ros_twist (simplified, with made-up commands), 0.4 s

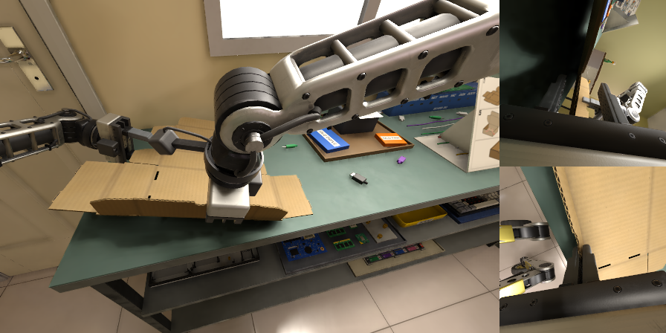R 326 86 856, 16 28 -95, 97 15 21, 3. L 482 269 851, -1 -97 -25, 5 -25 97, 50. Base. Head 6 41. Camera 123 9 1136, 75 8 -66, 10 -99 0

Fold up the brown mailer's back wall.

right_twist: {linear: {x: 0.000, y: 0.000, z: 0.000}, angular: {x: 0.00, y: 0.00, z: 0.00}}
right_gripper: {position: 0.000}
left_twist: {linear: {x: 0.000, y: -0.024, z: -0.007}, angular: {x: 0.00, y: 0.00, z: 0.00}}
left_gripper: {position: 0.050}
cmd_vel: {linear: {x: 0.000, y: 0.000}, angular: {z: 0.000}}
head: {pan: 0.00, tilt: 0.00}
